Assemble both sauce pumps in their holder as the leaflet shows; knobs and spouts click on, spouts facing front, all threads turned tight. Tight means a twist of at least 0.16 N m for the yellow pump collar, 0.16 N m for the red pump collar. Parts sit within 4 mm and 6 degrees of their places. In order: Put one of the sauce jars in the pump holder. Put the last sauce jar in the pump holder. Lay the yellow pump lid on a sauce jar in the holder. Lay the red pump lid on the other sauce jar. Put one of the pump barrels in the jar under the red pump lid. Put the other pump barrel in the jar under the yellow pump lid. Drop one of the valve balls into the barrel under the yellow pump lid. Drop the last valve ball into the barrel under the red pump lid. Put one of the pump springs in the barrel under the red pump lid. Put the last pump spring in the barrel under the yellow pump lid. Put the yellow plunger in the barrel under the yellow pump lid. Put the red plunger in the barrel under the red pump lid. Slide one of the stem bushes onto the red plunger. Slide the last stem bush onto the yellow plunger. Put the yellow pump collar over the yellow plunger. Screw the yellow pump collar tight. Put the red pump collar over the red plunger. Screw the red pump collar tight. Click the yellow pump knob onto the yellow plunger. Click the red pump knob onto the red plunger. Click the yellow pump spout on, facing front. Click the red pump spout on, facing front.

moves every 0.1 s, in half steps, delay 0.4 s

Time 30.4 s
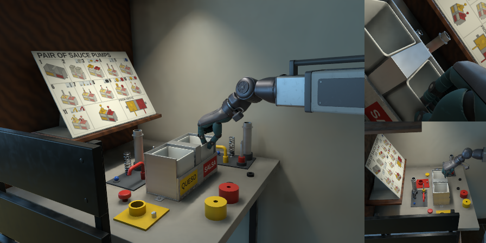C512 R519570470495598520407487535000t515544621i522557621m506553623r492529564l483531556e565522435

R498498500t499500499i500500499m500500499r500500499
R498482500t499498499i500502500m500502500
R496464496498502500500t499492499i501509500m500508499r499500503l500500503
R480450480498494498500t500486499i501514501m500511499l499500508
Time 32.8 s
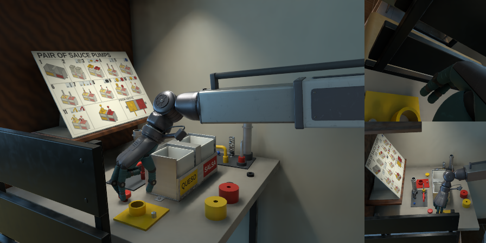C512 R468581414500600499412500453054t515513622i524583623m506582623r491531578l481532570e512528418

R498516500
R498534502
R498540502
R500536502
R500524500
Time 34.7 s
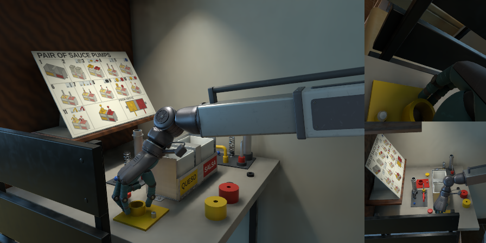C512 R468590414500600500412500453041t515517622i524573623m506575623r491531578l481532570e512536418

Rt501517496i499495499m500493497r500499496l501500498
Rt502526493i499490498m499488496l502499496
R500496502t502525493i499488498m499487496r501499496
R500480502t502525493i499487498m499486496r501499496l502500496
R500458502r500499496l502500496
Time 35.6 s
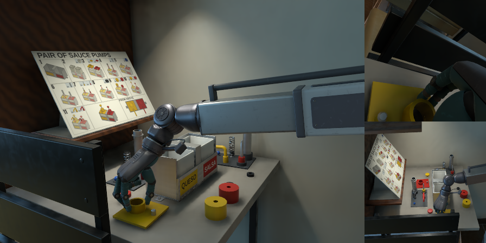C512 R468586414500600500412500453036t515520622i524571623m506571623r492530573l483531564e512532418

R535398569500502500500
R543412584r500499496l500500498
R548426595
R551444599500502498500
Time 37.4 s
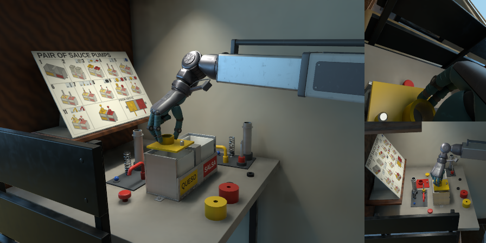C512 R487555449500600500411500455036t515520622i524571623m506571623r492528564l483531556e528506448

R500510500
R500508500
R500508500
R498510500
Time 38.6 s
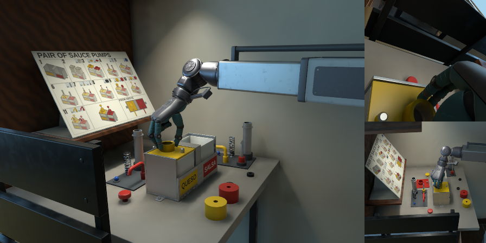C512 R487561449500600500410500457036t515520622i524571623m506571623r492528564l483531556e529511447

R500500500500502500500t500499500r499500500l499500500
Rr499500500l500500501
R498500500500502500500t501500500i500501500m500501500r500500501l501500501
R498496502t500499500r501500500l501500500
R500482502t500496500i500505500m500505500l501500501
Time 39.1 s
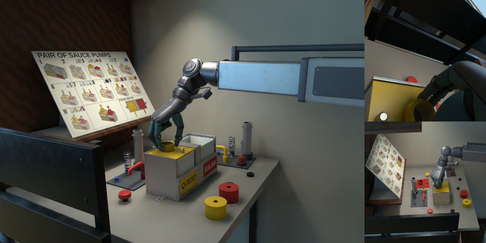C512 R487561449500600500410500457037t515519622i524571623m506572623r492528564l483531556e529511447

R499468508500502500500t500493500i500509500m500509500r500500504l500500506
R496468535500530500500t500495500r499502509l499500507
R493478565500562500500t500498500l499500510
R493490581500580500500r500501505l500500504
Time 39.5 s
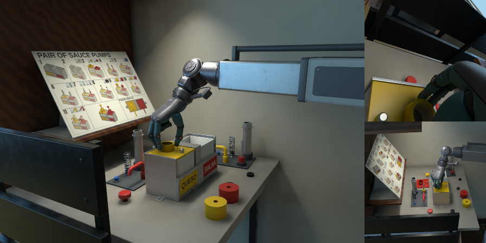C512 R487560449500600500409500459041t515517622i524573623m506574623r492528565l483531556e529509447

R491496587500586500500r500501503l500501503
R491498589502588500500r500501503l500501502
R491498587502588502500r500501503l500501505
R491500587502588502500
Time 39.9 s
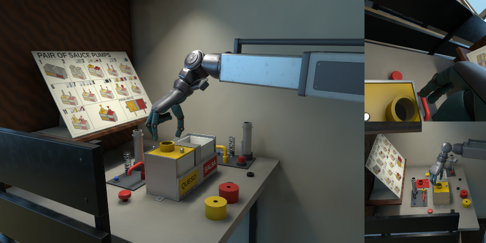C512 R486555456500600500402500480055t515512622i524582623m506582623r491530573l482531563e531506448

R491502587502588500500
R489508588504588500500
R489520584504584500500
R490546577502576500500
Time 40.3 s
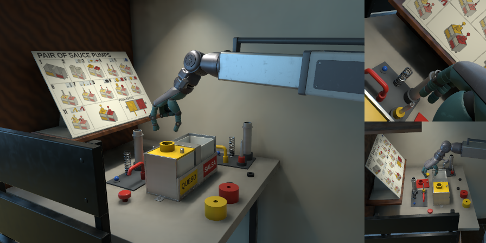C512 R485554475500600499410501544055t515512622i524582623m506583623r492531577l482532568e529505449

R493574567502566500500
R495592545502546500500
R496596523502522500500
R501580510502510500500
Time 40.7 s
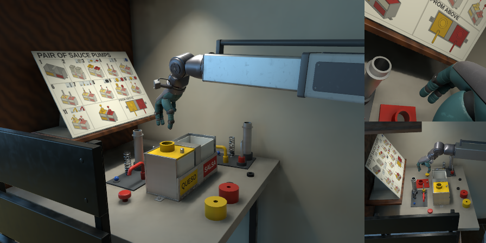C512 R483557496500600499462501592055t515512622i524582623m506583623r492531578l482532570e514509457

R502552504
R500526500
hold
R500500500
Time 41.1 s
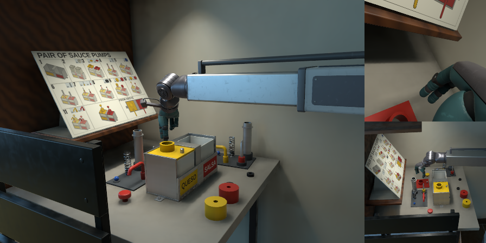C512 R482575504500600499489501599055t515512622i524582623m506583623r492531578l482532570e508522460

hold
hold
hold
R500518500
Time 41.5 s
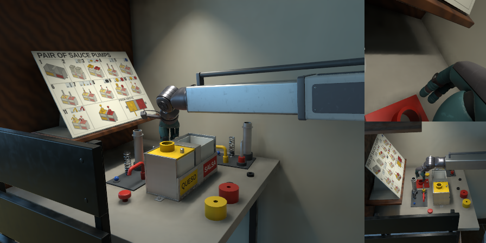C512 R482582504500600500491500600055t515512622i524582623m506583623r492531578l482532570e507529460

R500536502
R500542502
R500540502
R500524500
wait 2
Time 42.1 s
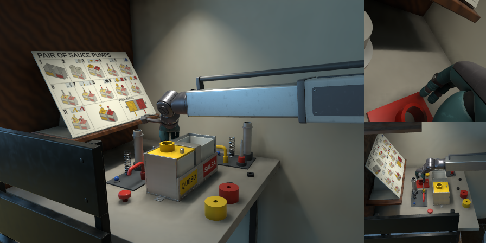C512 R482588505500600500491500600055t515512622i524582623m506583623r492531578l482532570e507534461

hold
hold
Rt500502500i500497500m500498500
Rt500505500i500494500m500495500
Ri500494500m500495500
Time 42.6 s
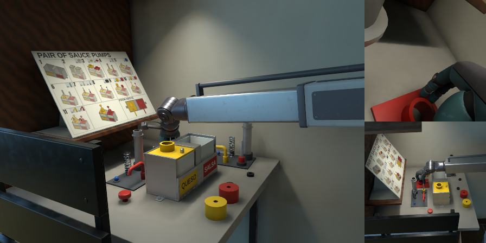C512 R483591504500600500491500600055t515512622i524582623m506583623r492531578l482532570e507537461

Ri500495500m500495500
Ri500495500m500495500
Rt500501500m500495500
Rt500502500i500496500m500495500
Rt500503500i500501500m500495500
Rt500499500m500495500
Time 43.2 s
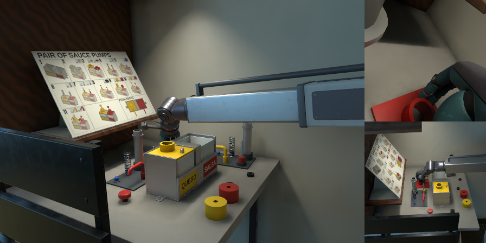C512 R483591504500600500491500600044t515517622i524575623m506577623r492531578l482532570e507537461

Rt500502499i500499500m500499499
Rt501512498i499494500m500495498r500500498l500500499
Rt502523495i499489499m500491497r500499496l501499497
R500498500t502527492i499487497m500487495l502499496
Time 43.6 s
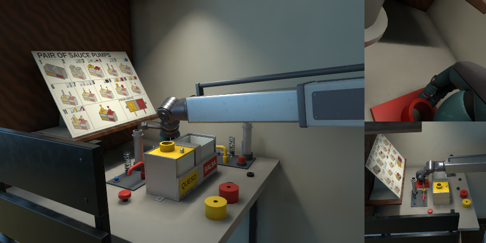C512 R483591504500600500491500600040t515517622i524574623m506571623r492531578l482532570e507537461

R500486500r500499496l502500496
R498466500t502526492i498485497m499485495r500499496l502500496
R500436500r500499496l501499496
R502410500r500499496l500499496
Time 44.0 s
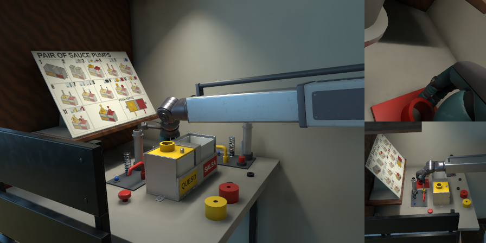C512 R483591504500600500491500600036t516520622i524572623m506571623r492531576l482531568e507537461

R504394496r500499496l500499496
R507388491500502498500t502527491r500499496
R518390478500504498500r500499496l501500498
R530400463500506500500r500499496l500501498
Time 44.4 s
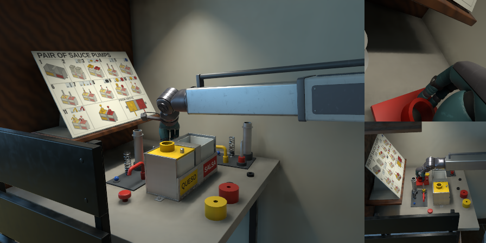C512 R482581504500600500490500600035t516520622i524571623m505570623r492529572l484531562e508530460

R547414447500506500500
R561432433500504500500
R571456426500504500500t501527492r500501498
R571480426
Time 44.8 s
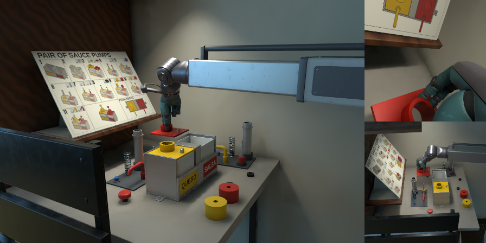C512 R485557501500600500492500600035t516520622i524571623m505570623r492528567l484530558e509510458

R554522444498504498500
R534558464r499501498
R516562484
R504544496
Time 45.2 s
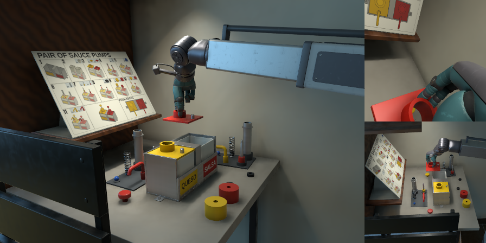C512 R499544486500600501496499600035t515520622i524571623m505570623r492528565l483531557e521497444

R500522500
hold
hold
hold
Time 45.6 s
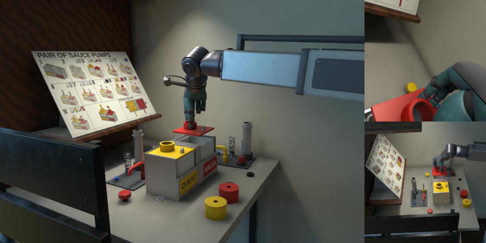C512 R505555479500600500497500600035t515520622i524571623m505570623r492529564l483531557e529506436

R500502502
R500506502500498500500
R500508502
R500510502
R500510502500498500500
R500510502
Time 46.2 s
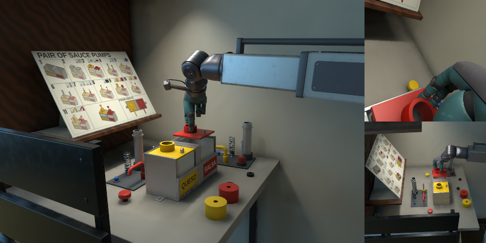C512 R506556479500600500497500600035t515520622i524571623m505570623r492529564l483531557e530507436

R500510502
R500510502
R500510500
R500510500
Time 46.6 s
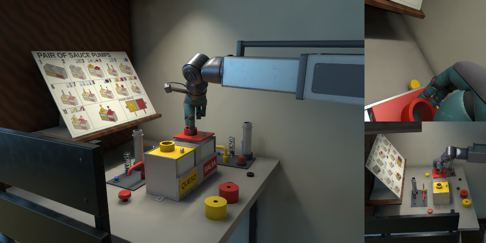C512 R506558479500600500496500600035t515520622i524571623m505570623r492529564l483531557e530509436

R498508500
R498506502
hold
hold
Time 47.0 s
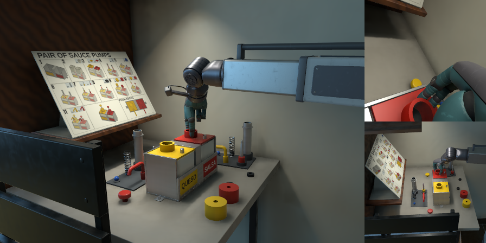C512 R506560479500600500496500600035t515520622i524571623m505570623r492529564l483531557e530510436

hold
R500502500t501514497i499493499m501493498r500500499
Rt501500500i500501500m500500501r500500499l500500499
R500500500500502500500t500499500m500501500r499500500l499500500
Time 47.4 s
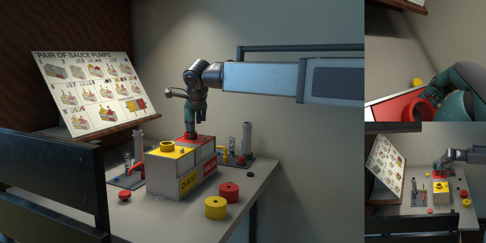C512 R506561479500600500496500600036t515520622i524571623m505570623r492529564l483531557e530511436

Rr499500500l500500501
R498500502500502500500t499500500i500501500m500501499r500500501l501500501
R498498502t500499500r501500500l501500500
R500486500t500496500i500505500m500505500l501500501
R504472504t500494499i500508500m500509500r500501504l500500506
R532466517500516500500t500496500r499501506l500499507
R564468533500536500500t500499500m501504500l500501507
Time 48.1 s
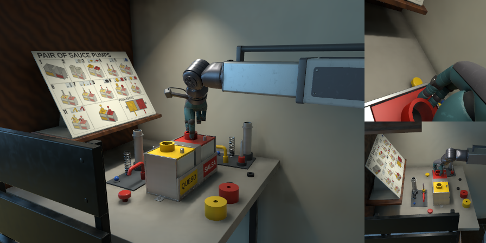C512 R506561479500600500497500600040t515517622i524573623m505572623r491529565l482531557e530511436

R585476543500550500500m501501500r500501503l500501504
R598484550500560500500r500501503
R600486552500562500500t500501500r500501503l500501502
R602486553500562498500r500501503l500501502
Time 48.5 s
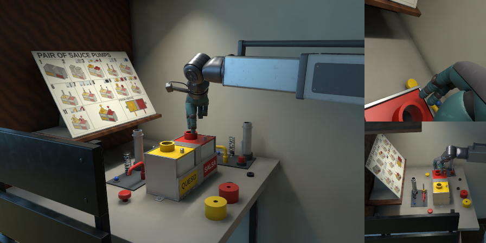C512 R511555482500600500506500600053t515512622i524581623m506581623r492530570l482530562e533506439

R604488553500562498500r500501503l500501502
R602488553500564498500r500500503l500501505
R596488550500560498500
R585492543500552498500
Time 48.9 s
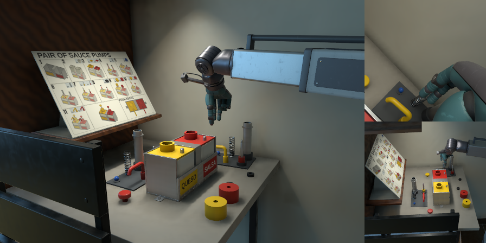C512 R532551492499600500548501588052t515514622i524581623m506581623r492531574l482532565e541502450

R558504530500536498500l500500501
R528516515500518498500l500500501
R509514505
R502506502502502500500
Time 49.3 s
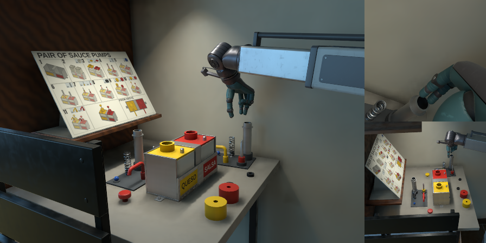C512 R552549502499600500579501562052t515514622i524581623m506581623r492531578l482533569e548501462

hold
R498500500
hold
hold
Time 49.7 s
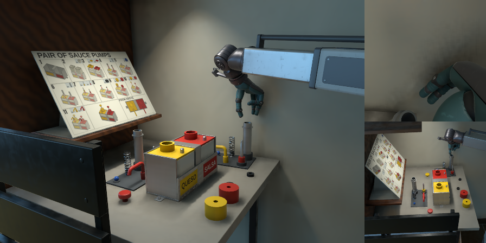C512 R560551506500600500588500548052t515514622i524581623m506581623r492531578l482533570e552502469

hold
R498500498
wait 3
R498506500t500503500i500498500m500497500
R498516502i500499500m500498500
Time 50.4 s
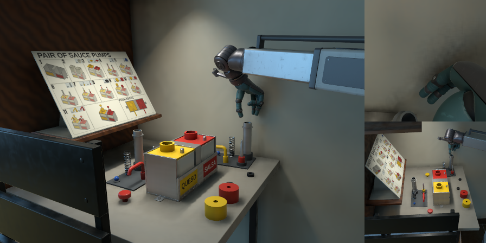C512 R560551506500600501588500547052t515514622i524581623m506581623r492531578l482533570e552502468

R498530502t501511498i500495500m500495499r500499497l501499498
R498538500t500501500i500499500m500499500r499500500l500500501
R498534500t500502500i500499500m500497500l500500501
R498522500t501510498i499494500m500493499r500500497l501500498
R498510500t500497500i500499500m500501500r501500500l501500501
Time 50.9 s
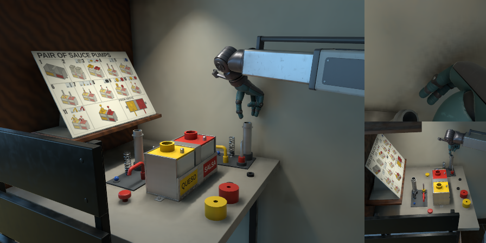C512 R560553506500600500588500547048t515516622i524580623m506579623r492531578l482532570e552505469

Rt500495501i500501500
Rr500500501
hold
Rt500499500
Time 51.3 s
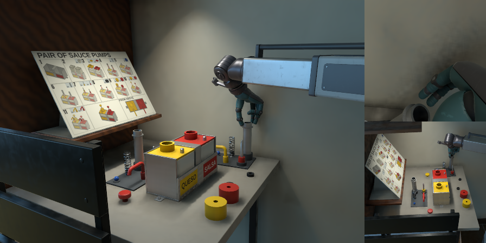C512 R560560506500600501588500547034t516525621i523575623m506573622r491531577l482532569e551510468

Rt500504500i500496500m500498501
Rt500507500i500495500m500496501
Rt500506500i500494500m500495500
Rt500505500i500493500m500494500
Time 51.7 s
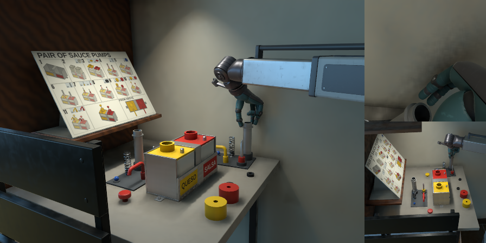C512 R560560506500600501588500547045t515517622i524578623m506578623r492531578l482532570e551510468

Rt500504500i500493500m500494500
Rt500504500i500493500m500494500
Rt500505500i500493500m500494500
Rt500500499i500498500m500494500
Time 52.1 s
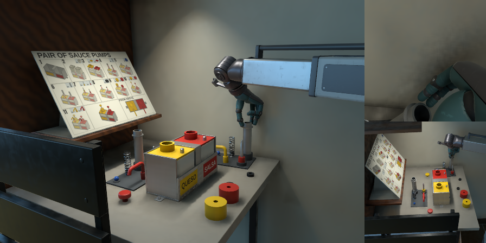C512 R560560506500600501588500547036t515523622i523573623m506574623r492531578l482532570e551510468

Rt500508497i499494499m500496498l500501500
Rt502519494i499491498m499493497r500499496l501500497
Rt502525492i498488497m499491496l501499496
Rr500499496l502499496
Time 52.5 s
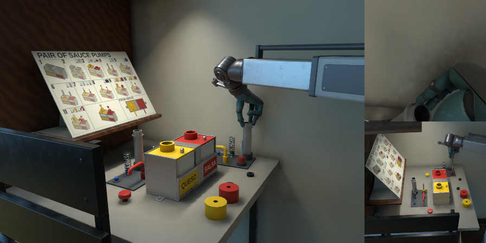C512 R560560506500600501588500547026t515525623i524566623m506567624r492531578l482532570e552510468

R500494500i498488497m500490496r500499496l502499496
R500482500t503520493i499489497m500491496r500499496l502500496
R500470500t503518494i499490498m500492497r500499496l501499496
R498458500r500499496l501499496
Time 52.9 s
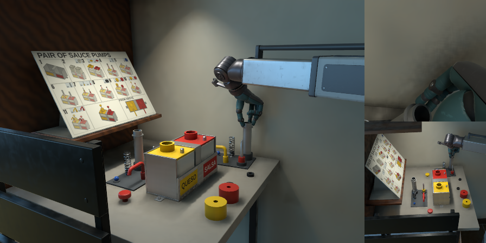C512 R560560506500600501588500547024t515526622i524565623m506566623r492530575l483531567e551510468

R498448500t503521493i498488497m500490496r500499496l500500497
R496434500t503523492i498486497m500489496r500499496l500500498
R489416495t503525491i497485496m500488495r500499496l500500498
R475398489498496498500r500500496l500501498
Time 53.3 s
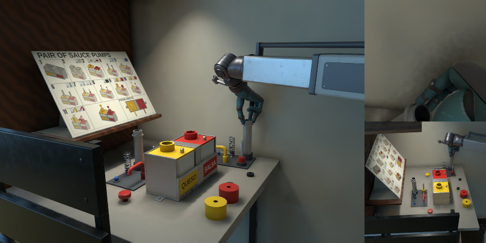C512 R560555506500600501588500547024t515527622i524565623m506566623r492529571l484530562e552505468

R457394478498494498500t504525491
R436404467500492500500r500500497
R417420459500488500500
R407438454500486500500
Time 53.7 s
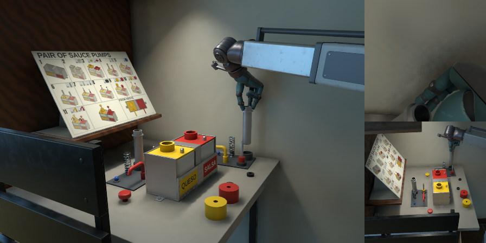C512 R558539505500600500588500547023t514527622i524565623m506566623r492528567l484530558e549489468

R398452450500486500500
R396456447500486500500
R396460447500486500500
R396468447498486502500
